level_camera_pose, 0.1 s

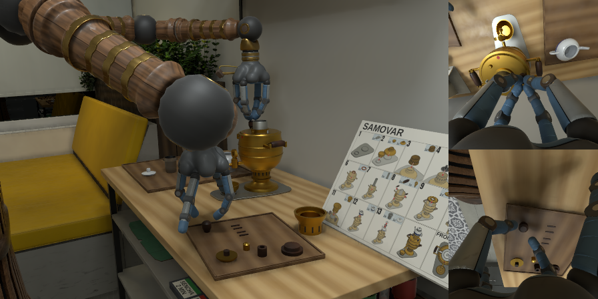R -62 389 1009, 0 100 0, 95 0 -31, 39, tips 0 -29 179, 146 0 157, 0 30 179, -146 0 157. L 87 198 1418, 0 100 0, -88 0 48, 7, tips 0 13 179, 13 0 179, 0 -14 179, -13 0 179. Base. Camera 451, -1 22 98, 100 4 0
R485597502500600500595500469039t500500500i500500500m500500500r500500500 L522550605500600500412500548007t500500500i500500500m500500500r500500500 B500500500

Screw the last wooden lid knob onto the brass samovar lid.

R485597502500600500595500469040 L522550605500600500400500509006t500499500i499500500m499501499
